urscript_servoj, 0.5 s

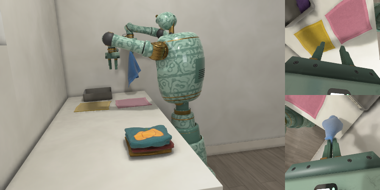R joints 122 22 -96 72 156 -128 7, 535 -135 1193, -1 -2 -100, 100 -1 -1, 4. L joints 119 35 -105 95 -106 105 -66, 501 170 1091, 0 1 -100, -100 1 0, 47. Torso joints 332. Base. Camera -754 1637 1282, 55 -81 -22, -83 -55 -6
servoj([2.1379, 0.3779, -1.6698, 1.2586, 2.7279, -2.2301, 0.1245]) # right
rq_move(246) # right
servoj([2.0836, 0.6112, -1.8322, 1.6592, -1.8456, 1.8363, -1.1603]) # left
rq_move(147) # left
set_torso([0.332])
set_base([0.000, 0.000, 0.0000])

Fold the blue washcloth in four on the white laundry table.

servoj([2.1401, 0.3769, -1.6700, 1.2620, 2.7292, -2.2309, 0.1257]) # right
rq_move(255) # right
servoj([2.0846, 0.6154, -1.8313, 1.6640, -1.8455, 1.8355, -1.1587]) # left
set_base([-0.025, 0.034, 0.2171])
